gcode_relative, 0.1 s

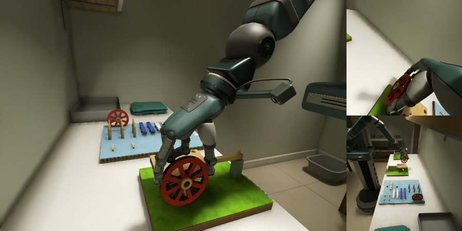R 24 617 145, -3 -1 -100, 0 100 -1, 58, tips 15 -3 125, 15 94 126, 7 45 63. Base. Camera -204 731 326, 89 -34 -30, -35 -94 5

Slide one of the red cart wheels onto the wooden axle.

G91 G1 X-0.8 Y-4.8 Z-11.0 A0.0 B0.1 C-0.3 S42.8
